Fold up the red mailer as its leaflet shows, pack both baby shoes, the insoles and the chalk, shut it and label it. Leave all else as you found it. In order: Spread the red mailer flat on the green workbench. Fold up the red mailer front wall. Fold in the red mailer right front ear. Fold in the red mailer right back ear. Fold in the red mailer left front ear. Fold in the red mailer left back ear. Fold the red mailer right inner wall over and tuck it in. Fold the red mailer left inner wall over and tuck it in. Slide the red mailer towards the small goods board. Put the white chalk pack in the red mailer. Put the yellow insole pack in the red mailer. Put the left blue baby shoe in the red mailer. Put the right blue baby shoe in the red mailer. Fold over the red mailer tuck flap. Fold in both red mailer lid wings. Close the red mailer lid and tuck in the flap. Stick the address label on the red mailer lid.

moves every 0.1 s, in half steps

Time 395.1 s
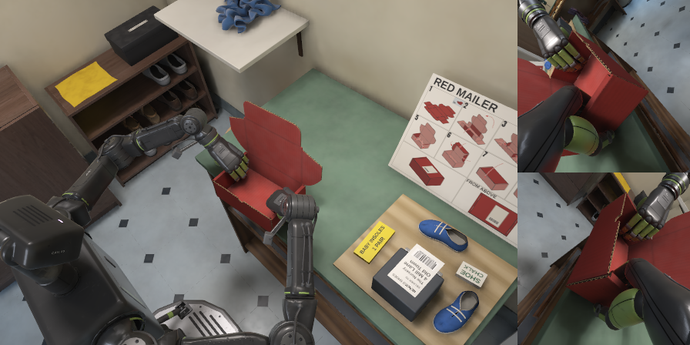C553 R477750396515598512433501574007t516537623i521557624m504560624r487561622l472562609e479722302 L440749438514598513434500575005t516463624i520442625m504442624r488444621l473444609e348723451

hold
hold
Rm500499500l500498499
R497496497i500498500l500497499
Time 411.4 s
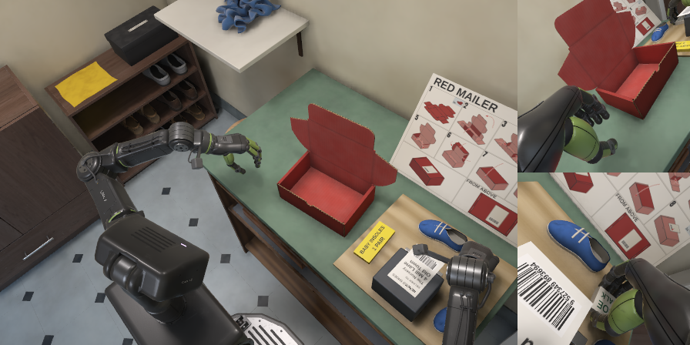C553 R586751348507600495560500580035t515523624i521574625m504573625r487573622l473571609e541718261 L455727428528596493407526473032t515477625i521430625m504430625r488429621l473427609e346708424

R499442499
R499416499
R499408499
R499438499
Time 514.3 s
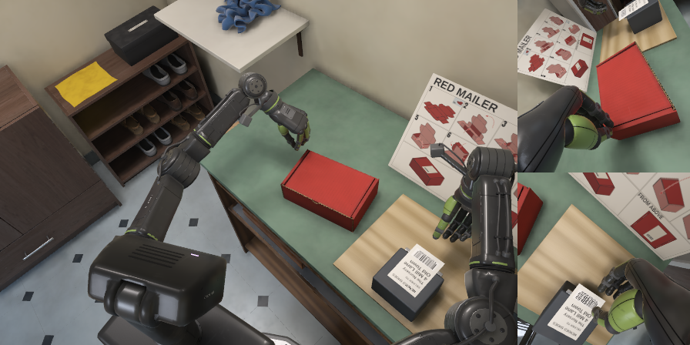C553 R569720357448571453552570549022t516532623i521567625m504571625r487570622l473572609e560680295 L490722440502600500409502540000t515457624i522448626m504450625r487449621l472447609e414696407

R508594494496502502500t500502500i500497500m500498500
R503590497t499492502i500502501m500498501
R499554499
R496516499i500502500m500499500
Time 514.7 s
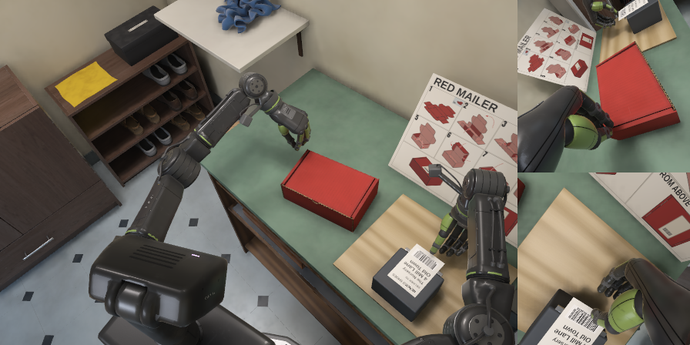C553 R569736357447570453552571548027t515526624i521568626m504569626r487570622l473572609e561689294 L490722440502600500408502540000t515457624i522448626m504450625r487449621l472447609e414696407

hold
R499496499
L499498499
hold
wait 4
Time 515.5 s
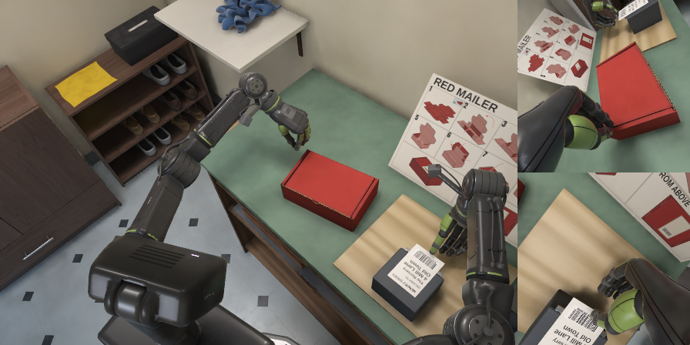C553 R569736357447571453552571548029t515525625i521569625m504569625r487570622l473572609e561689294 L490722440502600500408502540000t515457624i522448626m504450625r487449621l472447609e414696407

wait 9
R496498499t500501500i500499500m500499500r500498500l500499500
R487498491m500498500l500498500
R481498482m500499500r500497500l500497500
R478496480t500506499i500498500m500499500l500497500
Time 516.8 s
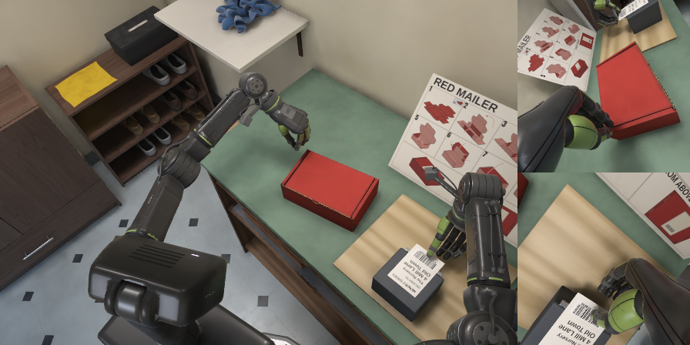C553 R567736355448571453552570548026t515526625i521568625m504568625r488567622l473570609e562689291 L490722440502600500408502540000t515457624i522448626m504450625r487449621l472447609e414696407

R478496483t500504500i500496500m500496500r500497500l500496500
R485498489t500504499i500498500m500499500
Rt500501500i500497500m500497500r500498500
Rt500504499m500499499
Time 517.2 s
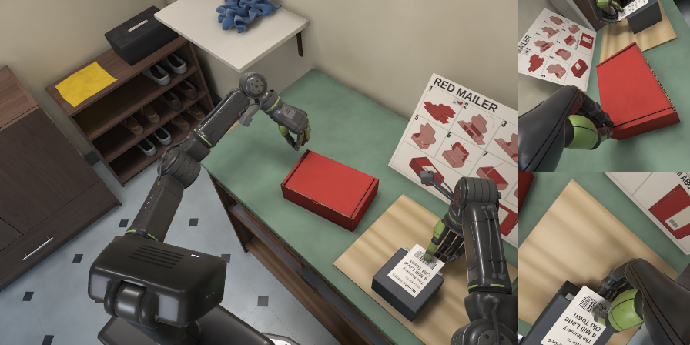C553 R565736353448571453552570548019t515531624i521564625m504565625r488564622l473566609e563690288 L490722440502600500408502540000t515457624i522448626m504450625r487449621l472447609e414696407

Rt500502500i500496500m500496500r500497500l500497500
Ri500498500m500499500
Rt500500501i500498500m500497501
Rt500503500i500498500m500500499
Rt500502500i500497500m500496500r500498500l500498500
Rt500503499i500497499m500499499
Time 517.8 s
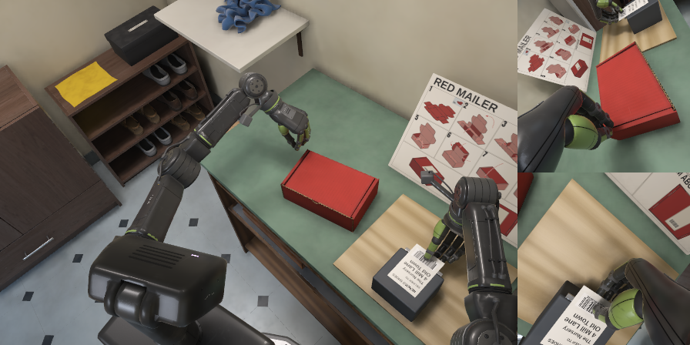C553 R565736353447571453552571548011t515534624i521560625m504561625r488561622l473563609e563690288 L490722440502600500408502540000t515457624i522448626m504450625r487449621l472447609e414696407

Rt500501500i500499500m500497501
Rt500503499i500498499m500501500
Rt501508498i500496499m500499500
Rt500501500i500499500
Rt500504499i500498500m500498500r500494500l500495500
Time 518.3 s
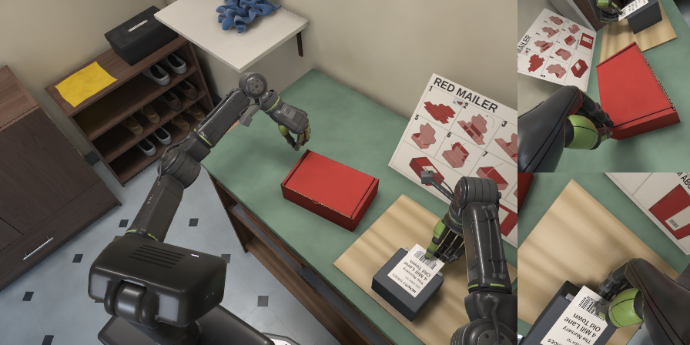C553 R565736353447571453552571548005t516538623i521557625m504559625r488560622l473562609e563690288 L490722440502600500408502540000t515457624i522448626m504450625r487449621l472447609e414696407

R497498497
Rt500505499i500497499m500498500l500495500
Rt500505498i500496498m500498499
Rt500504499i500496499r500499500l500498500
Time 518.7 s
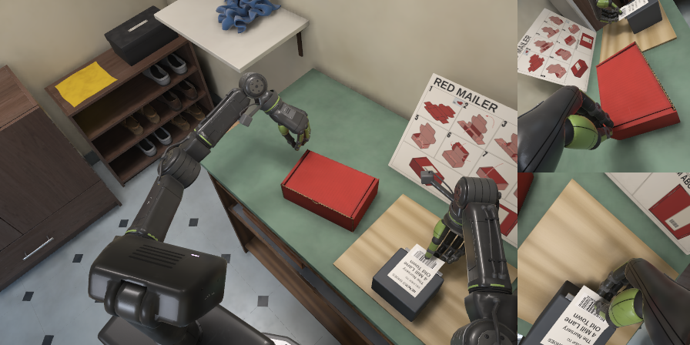C553 R565736353447571453552571548002t516540623i521557625m504557625r488554622l473556609e563690288 L490722440502600500408502540000t515457624i522448626m504450625r487449621l472447609e414696407

Rt500502500i500497500m500499500r500499500
R499498499t500502500
Rt500504499i500496499m500498500r500499500
R497496497t501506498i500495498m500497499r500498500l500498500
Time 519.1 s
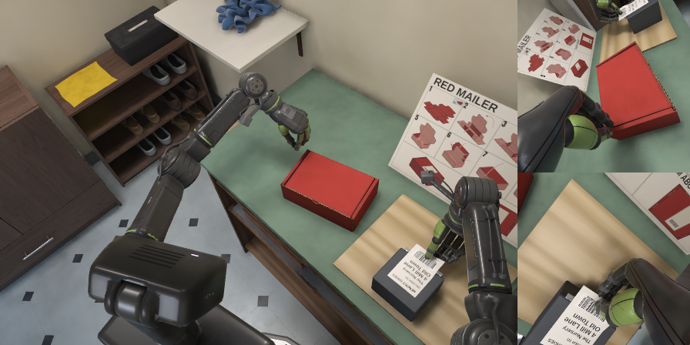C553 R565736353447571453552571548001t516540623i521557625m504557625r488553622l473555609e563690288 L490722440502600500408502540000t515457624i522448626m504450625r487449621l472447609e414696407

R494484495t501508498i500494498
R493470493t501508497i499494498
R490462491t500508497i499494498m500497499e500478497
R487460488t500509497i499493498m500497499
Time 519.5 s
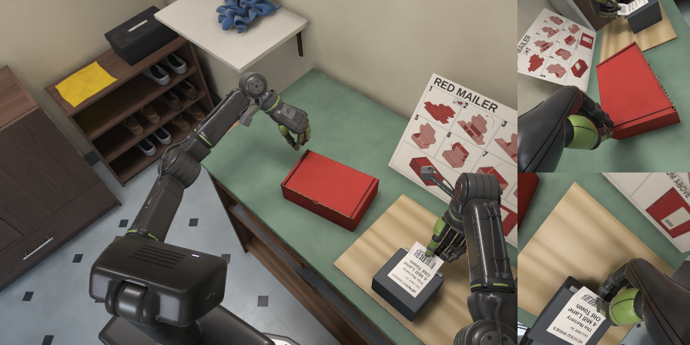C553 R563730352448571453552571548000t516543622i521555625m504555624r488551622l473553609e563687287 L490722440502600500408502540000t515457624i522448626m504450625r487449621l472447609e414696407

R487458488
R485458487r500499500
R485458487m500497499l500499500
R485456487e500474494
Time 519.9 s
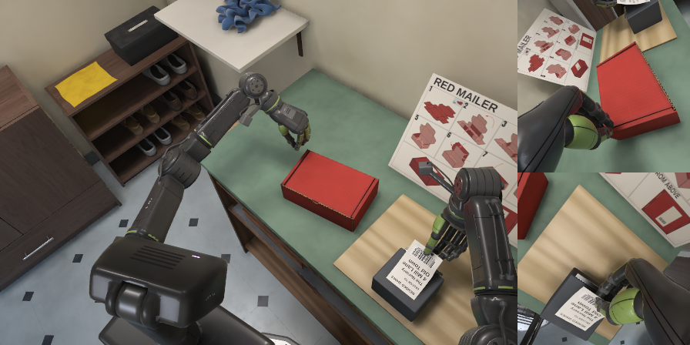C553 R561722349448571453552571548000t516543623i521554625m504555625r488551622l473553609e563684285 L490722440502600500408502540000t515457624i522448626m504450625r487449621l472447609e414696407

R487452491m500496499r500499500e499466499
R490450496500498500500t501509497e494460503
R492450506500490500500e489456515
R491452513501482499500e487460523
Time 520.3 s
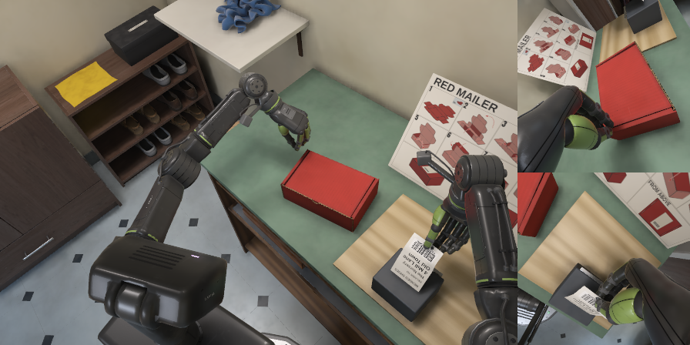C553 R559710349450571451550570550000t516543623i521554625m504554625r488550622l473552609e562675285 L490722440502600500408502540000t515457624i522448626m504450625r487449621l472447609e414696407

R485464519503474497500t501510496i500493497r500499500l500499500e486466528
R480480522504466498500e487480529
R474490525506460497500
R470494530507454495500
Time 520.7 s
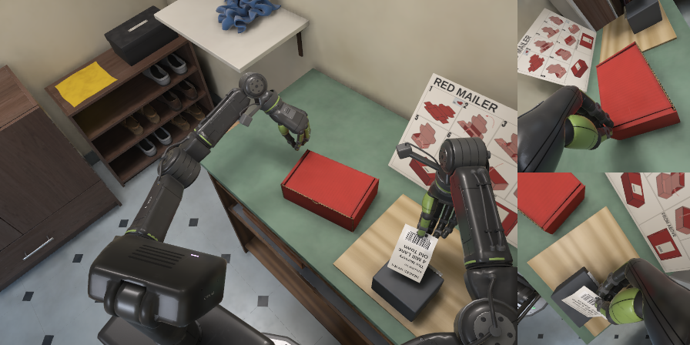C553 R555707354466574441536568565000t516543623i521554625m504554625r488549622l473551609e559670291 L490722440502600500408502540000t515457624i522448626m504450625r487449621l472447609e414695407

R468496533507448495500
R463494534508442497500
R462496536507440498500
R462498536504440498500
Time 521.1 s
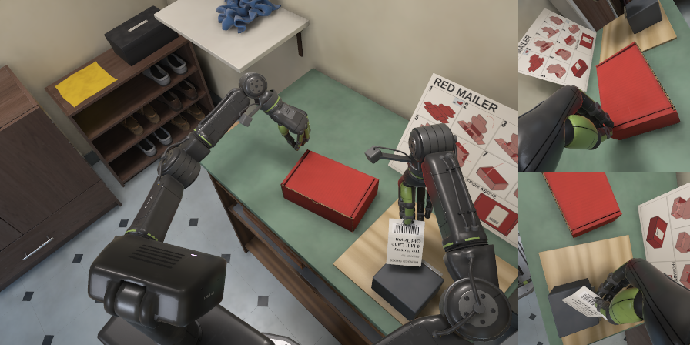C553 R549706362495577436505564577000t516543623i521554625m504554625r488549622l473551609e556669299 L490722440502600500408502540000t515457624i522448626m504450625r487449621l472447609e414696407

R463498534504442498500e478494539
R463496531506442500500e479492535
R463496531504440501500e478498536
R463500531503440500500e476502541
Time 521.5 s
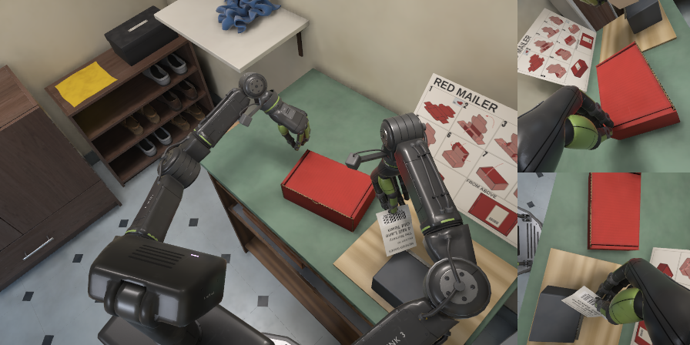C553 R542706370523579443470562573000t516543623i521554625m504554625r488549622l473551609e551668307 L490722440502600500408502540000t515457624i522448626m504450625r487449621l472447609e414696407

R466502531501440499500e475502539
R466500531500440497500t500509496i499493498m501496498e472498539
R465500530500440497500
R465502530498442496500
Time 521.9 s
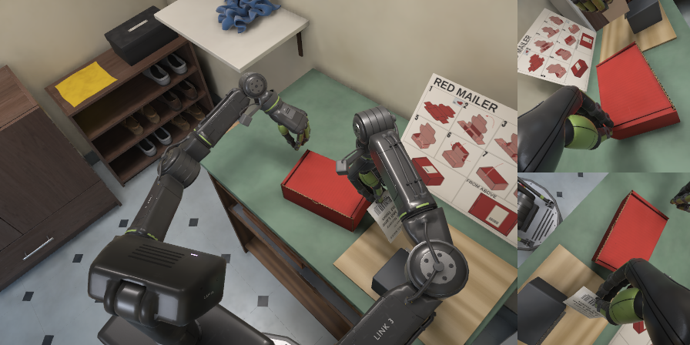C553 R535707378548578459442563552000t515543623i521554625m505554625r488549622l473551609e546668315 L490722440502600500408502540000t515457624i522448626m504450625r487449621l472447609e414695407

R466504528498442496500
R467504527497440494500
R467504527497440492500
R467504527498440490500e471496525
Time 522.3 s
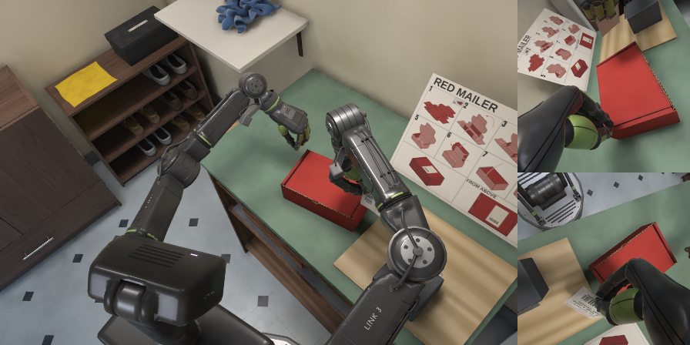C553 R529708386565574483429567520000t515543623i521554625m505554625r488549622l473551609e540669323 L490722440502600500408502540000t515457624i522448626m504450625r487449621l472447609e414696407

R470506527499442489500e475496521
R470506527501442487500e480498516
R469506525502442489500
R471506525504442487500
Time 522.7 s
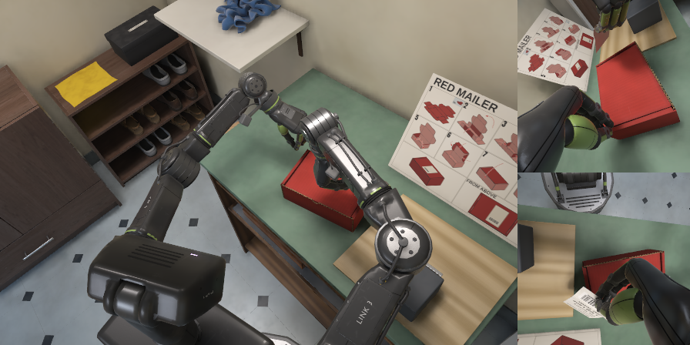C553 R522709394572567514434574488000t515543623i521554625m505554625r488549622l473551609e535668326 L490722440502600500408502540000t515457624i522448626m504450625r487449621l472447609e414696407

R473508524505442486500
R474508522508442485500
R476508524509442487500
R477508525509442487500e506504497
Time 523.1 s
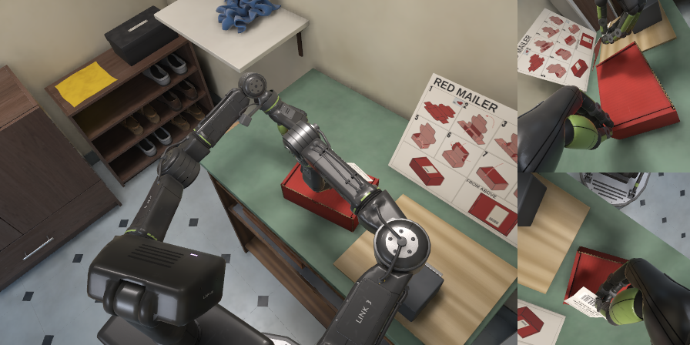C553 R516711401565558549453581466000t515543623i521554625m505554625r488549622l473551609e535669327 L490722440502600500408502540000t515457624i522448626m504450625r487449621l472447609e414696407

R477510525511442485500e508510497
R478508524511448488500e511518497
R485504513507468493500
hold
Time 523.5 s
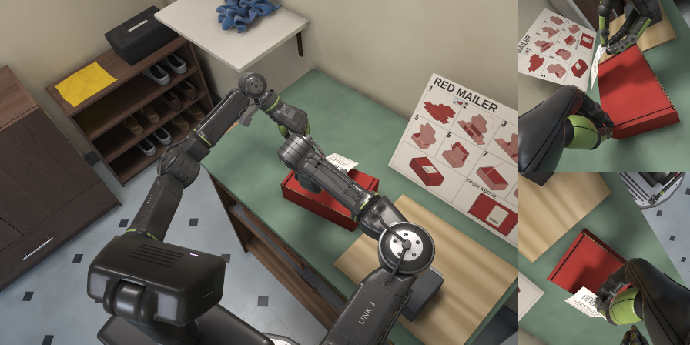C553 R512713407550550570471586459000t515543623i521554625m505554625r488549622l473551609e537671326 L490722440502600500408502540000t515457624i522448626m504450625r487449621l472447609e414695407

hold
R501496496500500500500
hold
hold
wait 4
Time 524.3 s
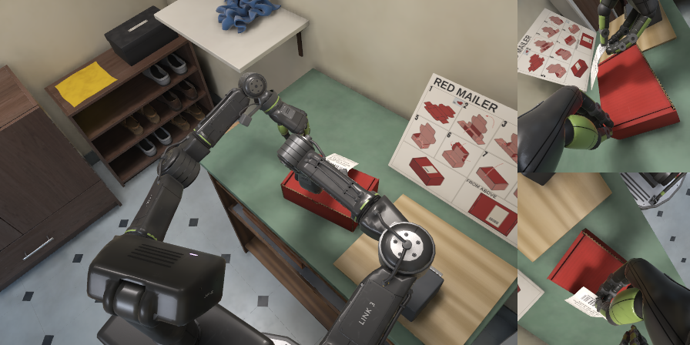C553 R512713406550550570471586459000t515543623i521554625m505554625r488549622l473551609e537671326 L490722440502600500408502540000t515457624i522448626m504450625r487449621l472447609e414695407

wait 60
Rt502509497m500496498
hold
hold
hold
hold
hold
hold
hold
hold
hold
hold
hold
hold
hold
hold
hold
hold
Rt500510496
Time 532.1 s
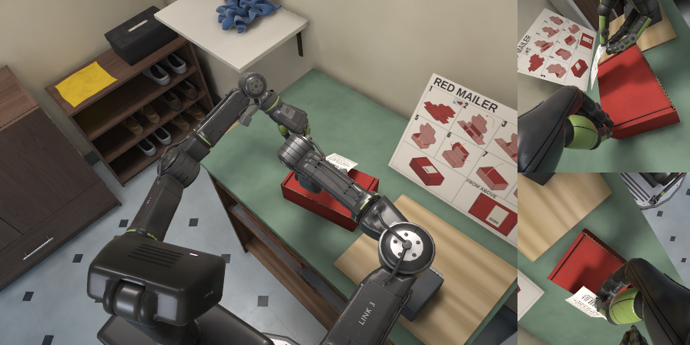C553 R512713406550550570471586459000t516543623i521554625m504554625r488549622l473551609e537671326 L490722440502600500408502540000t515457624i522448626m504450625r487449621l472447609e414695407

hold
hold
hold
R494518495498500496500
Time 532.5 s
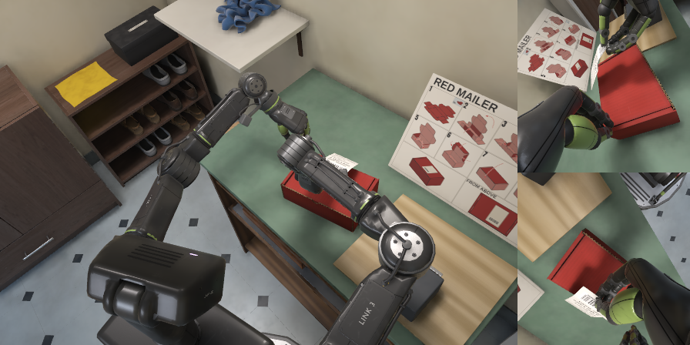C553 R512713406550550570471586459000t515543623i521554625m504554625r488549622l473551609e537671326 L490722440502600500408502540000t515457624i522448626m504450625r487449621l472447609e414695407

R487536491495502493500
R485540489494502492500
R490536491495500493500
R492530490
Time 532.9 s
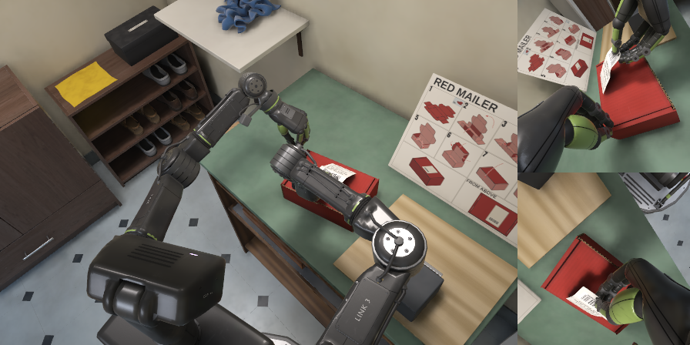C553 R509721405554550568475586456000t515543623i521554625m504554625r488549622l473551609e535675329 L490722440502600500408502540000t515457624i522448626m504450625r487449621l472447609e414695407

R494524489
R492524488
R492524488
R494522489
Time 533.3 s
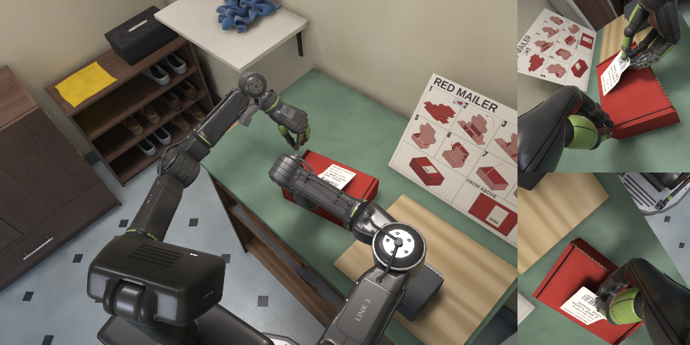C553 R508727403554550568476586456000t515543623i521554625m504554625r488549622l473551609e535677329 L490722440502600500408502540000t515457624i522448626m504450625r487449621l472447609e414695407

R495520490
R497514492
hold
hold
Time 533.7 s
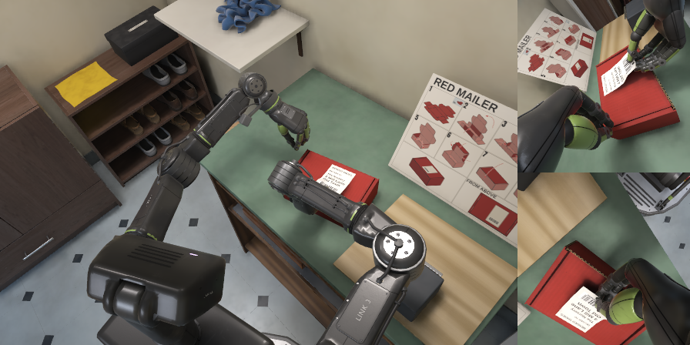C553 R507730402554550568476586456000t516543623i521554625m504554625r488549622l473551609e536679329 L490722440502600500408502540000t515457624i522448626m504450625r487449621l472447609e414695407

hold
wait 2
R504496498
R506496497
R503498497500502500500
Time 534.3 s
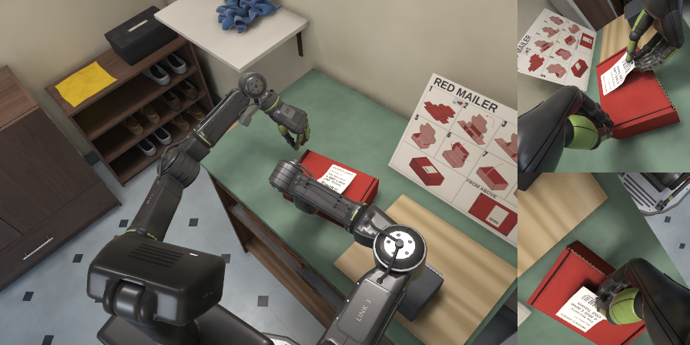C553 R507730402554550568476586456000t515543623i521554625m504554625r488549622l473551609e536679329 L490722440502600500408502540000t515457624i522448626m504450625r487449621l472447609e414695407

hold
hold
hold
hold
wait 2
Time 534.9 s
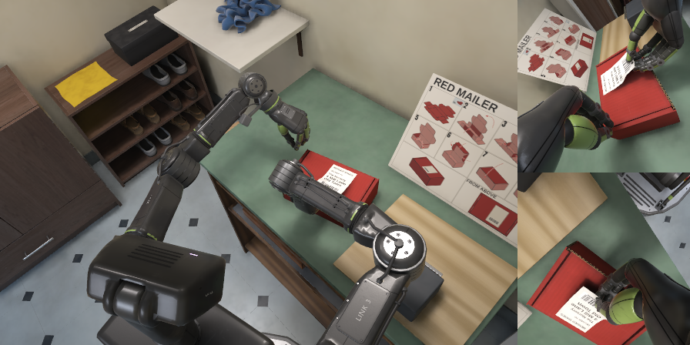C553 R507730402554550568475586456000t515543623i521554625m504554625r488549622l473551609e536679329 L490722440502600500408502540000t515457624i522448626m504450625r487449621l472447609e414695407

hold
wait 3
L536502473
L571508451
L587512441
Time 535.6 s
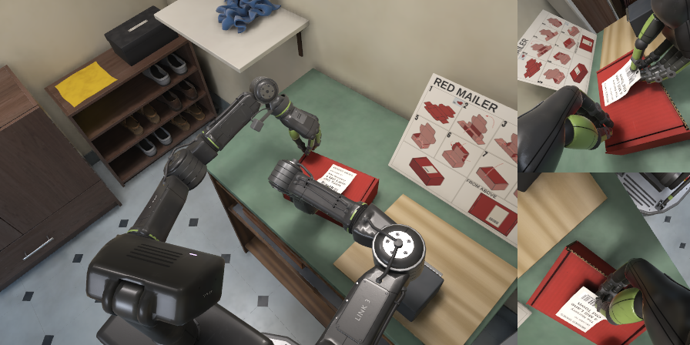C553 R507730402554550568475586456000t515543623i521554625m504554625r488549622l473551609e536679329 L497723435502600499408502540000t515457624i522448626m504450625r487449621l472447609e419696406

L584512444
L581510444
L578512447
L565524456e548498477
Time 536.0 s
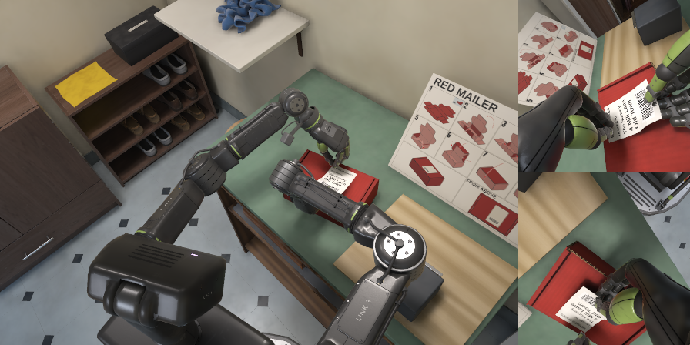C553 R508730402554550568475586456000t516543623i521554625m504554625r488549622l473551609e536679329 L518727422502600499409502540000t515457624i522448626m504450625r487449621l472447609e431697400

L544536470
L519536485
L504530493
L494516492
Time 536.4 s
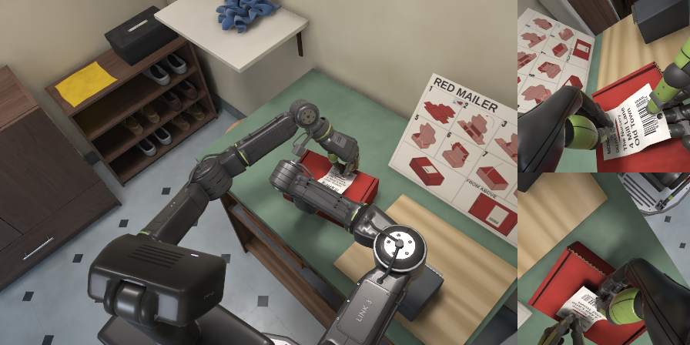C553 R508730402554550568475586456000t516543623i521554625m504554625r488549622l473551609e536679329 L522734419502600500408502540000t514457624i522448626m504450625r487449621l472447609e435699398

L490510488500502500500t501492497i499506498m500502499
R500498497 L487512485t503479491i498512495m500505497
Rt501507497i500495498m500497499 L487512485t505468483i498519491m501509495
Rt500502499i500498499m500499499 L490512488
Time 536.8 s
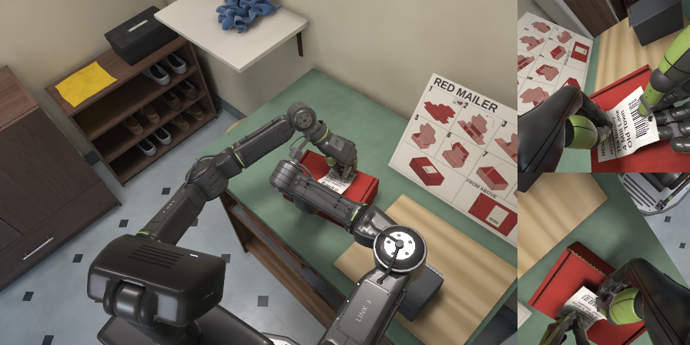C553 R508730402554550568475586456000t516543623i521554625m504554625r488549622l473551609e536679329 L520734417503600500409503541000t513454623i520449626m505450625r487449621l472447609e432701399

Rt500499500i500501500m500501500r500501500l500501500
Rt500497500i500504500m500503500r500504500l500504500 Li499519491
Rt500497500m500503500 Lt506470483
hold
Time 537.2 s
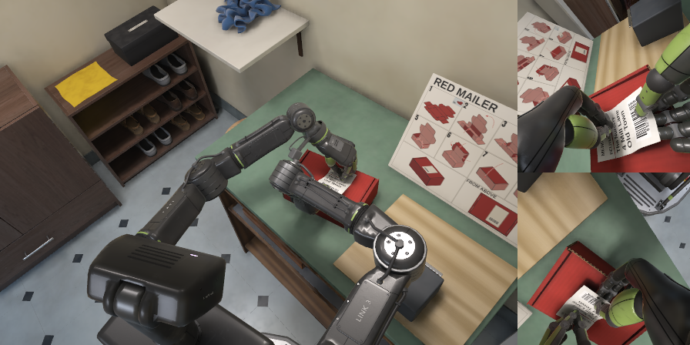C553 R508730402554550568475586456002t515540623i521557625m504557625r488552622l473555609e536679329 L520734417503600500409503541000t514453623i521449626m506450625r487449621l472447609e431702400

Rt500496500i500505500m500503500r500506500l500506500
Rt500495501i500505500m500503500r500508500l500506500
Rt500495501m500503500r500508500l500506500 Lt504474486i498516492m499507496
Ri500503500m500502500l499505500 Lt503483491i499512495m498505498
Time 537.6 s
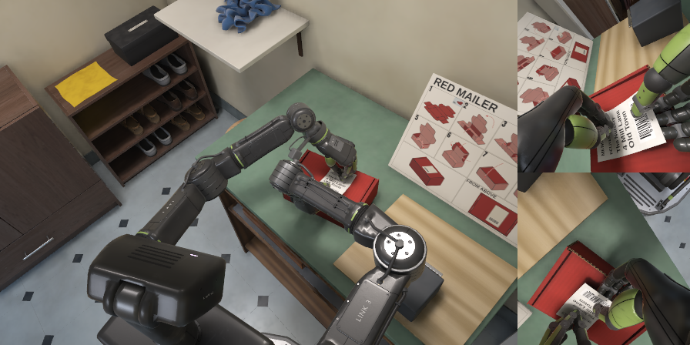C553 R508730402554550568475586456011t515535624i521562625m504561625r488561622l473561609e536679329 L520734417503600500409503541000t514453623i521449626m505450625r487449621l472447609e431702400

Rt500498501i500502501 Lt501491495i500507497m498502499
Lt501500499i500502500m499500501
R498498496t500499500 Lt500502500i499500500m500499501
R492498490i501500500
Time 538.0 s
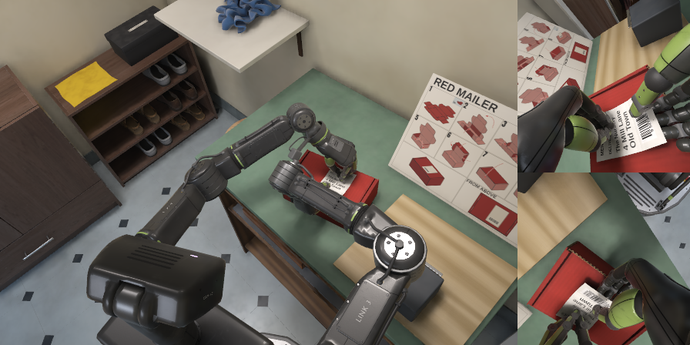C553 R507730401554550568475586456014t515533624i521563626m504562625r488562622l472564609e536679329 L520734417503600499409503541000t513457623i522450626m503450625r487449621l472447609e431702400

R488498484t500499500 Lt500499499
R485496478i500498499m499499500 L496510499t501493497i500502499m500500501
R483494471e505490494 Lt503479491i499509496m500503499
R485488448e513482485 Lt505468484i498515492m501506497
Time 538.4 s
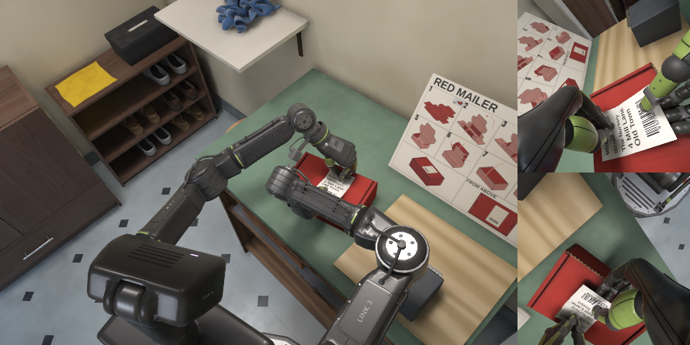C553 R505730398554550568475587456015t515532624i521562626m504562626r488562622l472564609e536678328 L520734416502600499409502541000t514457622i522451625m504452624r487449621l472447609e431702400

R491484430e527486473 Lt505468484i497515492
R493486448m501499499 Lt506471484
Li500517492m501508496
R501500499 Lt506473485
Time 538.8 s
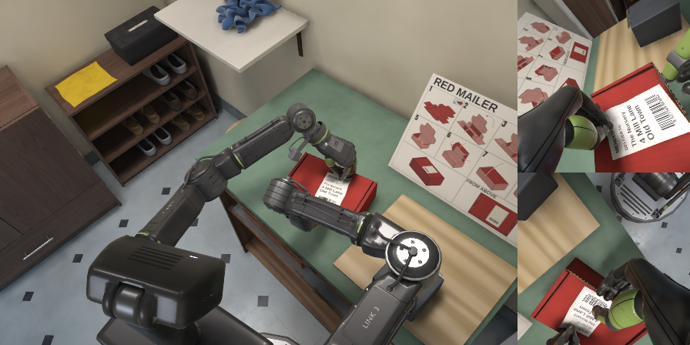C553 R504728388554550568475587456014t515532624i521561625m504562626r488562622l472564609e540676324 L520734416503600499409503541000t512452622i520450625m503450625r487449621l472447609e431702400

R500500500 Lt507473485i499518491m501509495
Lt506476488i499516492m502508496
Lt506479490i500514494m502507497
Lt505482491i499512495m501505498
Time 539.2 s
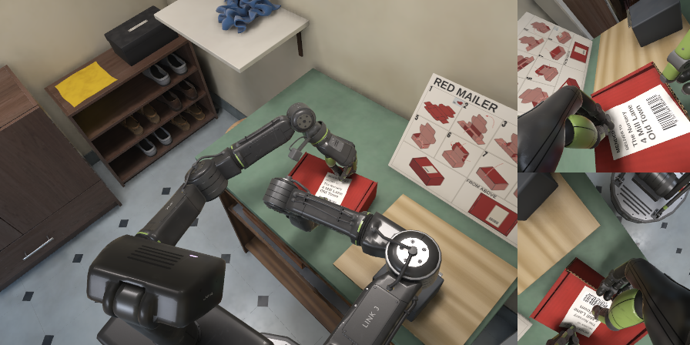C553 R504728388554550568475586456014t515532624i521561625m504562626r488562622l472564609e540676324 L520734417503600499409503541000t513451622i523452625m504450625r487449621l472447609e432702400

R497500500 Lt503488494i499507497m500504498
Lt501496498i499503499m500501500
Lt501502500i500499501m500499501
Lt500503500i500498501
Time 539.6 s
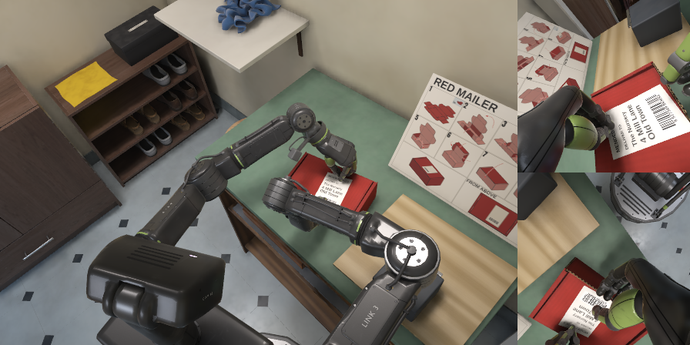C553 R504728389554550568475586456014t515532624i521561625m504562626r488562622l472564609e540676325 L520734417503600499409503541000t513454622i523451625m503450625r487449621l472447609e431702400

hold
L497504500m499499501
L497490500
L486482506
